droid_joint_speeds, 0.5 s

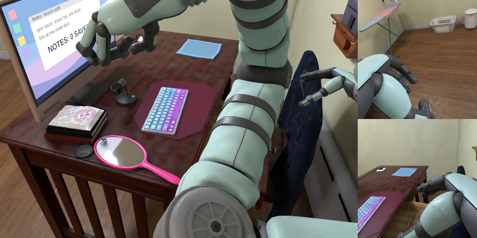R joints 77 34 -31 131 71 -114 147, 500 25 392, 24 77 -59, 97 -23 9, 81, tips 13 -10 103, 18 89 104, 3 90 105. L joints 119 7 25 121 -6 134 139, 254 351 563, 33 29 -90, 68 -73 1, 18, tips 14 -18 90, 14 -60 91, 5 -37 63. Torso joints 139. Camera -53 237 718, 78 10 -62, 13 -99 1

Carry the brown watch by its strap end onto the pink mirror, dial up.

[0.00, 0.00, 0.00, 0.00, 0.00, 0.00, 0.00, 0.00, 0.000, 0.000, 0.000, 0.000, 0.000, 0.000, 0.000, 0.000, 0.000, -0.18, 0.05, -0.26, -0.28, -0.76, 0.21, -0.05, 0.77, 0.000, -0.002, 0.002, -0.001, -0.003, 0.002, 0.000, 0.000, 0.000, 0.001]
